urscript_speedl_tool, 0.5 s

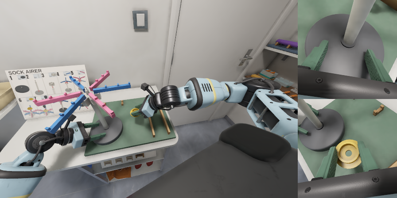R -68 390 336, -72 65 24, 30 -1 95, 39. L -255 465 270, 60 58 55, 67 0 -74, 70. Base. Head -26 43. Camera 527, 0 68 73, 100 0 0

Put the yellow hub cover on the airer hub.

speedl(in_tool([0.135, -0.058, -0.189, 0.10, 0.00, -0.07]), a=5) # right
rq_move(190) # right
speedl(in_tool([0.000, 0.000, 0.000, 0.00, 0.00, 0.00]), a=5) # left
rq_move(93) # left
set_base([0.000, 0.000, 0.000])
set_head([0.00, 0.00])
